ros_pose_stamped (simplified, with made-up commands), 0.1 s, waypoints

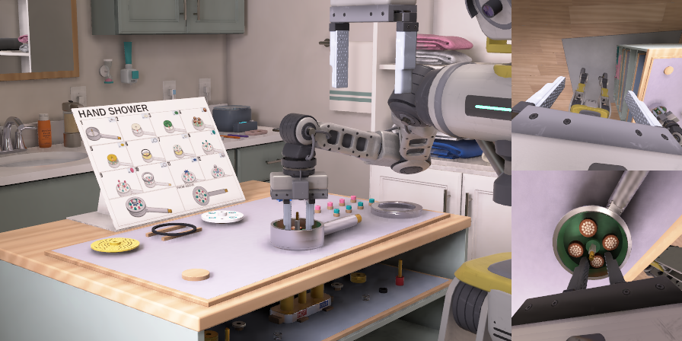R 159 -438 40, 0 0 -100, -86 51 0, 30. L 401 44 378, 0 0 -100, 0 -100 0, 110. Base. Camera 1066 803 442, -54 -83 -18, -84 54 0
right_pose: {position: {x: 0.1589, y: -0.4380, z: 0.0399}, orientation: {x: -0.497, y: 0.868, z: 0.001, w: 0.001}}
right_gripper: {position: 0.0304}
left_pose: {position: {x: 0.4011, y: 0.0441, z: 0.3776}, orientation: {x: 1.000, y: 0.000, z: 0.000, w: 0.000}}
left_gripper: {position: 0.1100}
base: {forward: 0.0000, left: 0.0000, turn_left: 0.000}

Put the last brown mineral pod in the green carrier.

right_pose: {position: {x: 0.1595, y: -0.4384, z: 0.0626}, orientation: {x: -0.496, y: 0.868, z: 0.001, w: 0.000}}
left_pose: {position: {x: 0.4012, y: 0.0438, z: 0.3775}, orientation: {x: 1.000, y: 0.000, z: 0.000, w: 0.000}}
base: {forward: 0.0000, left: 0.0000, turn_left: 0.001}
